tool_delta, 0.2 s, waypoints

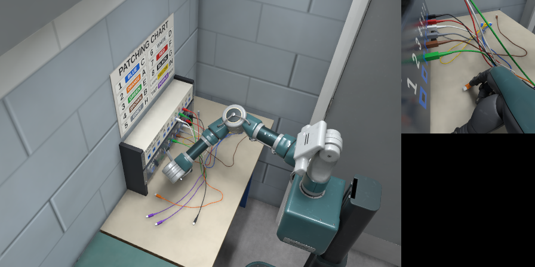R -63 1307 1059, -40 79 47, 81 7 58, 63, tips 15 -7 125, 15 100 125, 6 43 74, -10 41 66, -21 39 60. Base. Camera 1345, 3 72 69, 100 -4 0

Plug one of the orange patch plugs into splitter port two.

R501500501500500500499t500500500i501500500m500500500r500500500l500500500 B500500500
